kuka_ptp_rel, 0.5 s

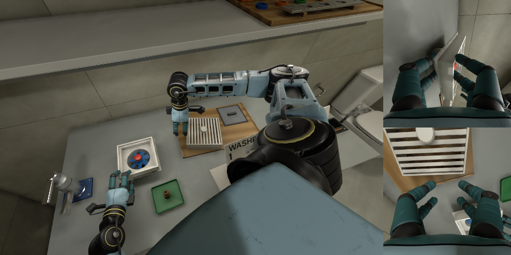R joints 52 71 -66 111 -105 83 85, 424 -324 114, 1 0 -100, -68 73 0, 40, tips 18 -28 131, 19 28 131, -19 28 131, -19 -28 131. L joints -24 -7 -23 108 -154 25 -45, 438 -40 68, 75 -56 -35, 28 -21 94, 26, tips 19 21 128, 19 -22 131, -19 -22 131, -19 14 129. Torso joints 811. Base. Head -46 52. Camera 105 -56 644, 43 -44 -79, -72 -70 0

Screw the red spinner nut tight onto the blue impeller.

R: PTP_REL {A1 -4.42, A2 14.59, A3 0.77, A4 -7.14, A5 8.73, A6 -8.75, A7 -25.54}
R: GRIP(39.4)
L: PTP_REL {A1 0.05, A2 0.05, A3 0.03, A4 -0.02, A5 0.07, A6 0.02, A7 0.02}
L: GRIP(11.2)
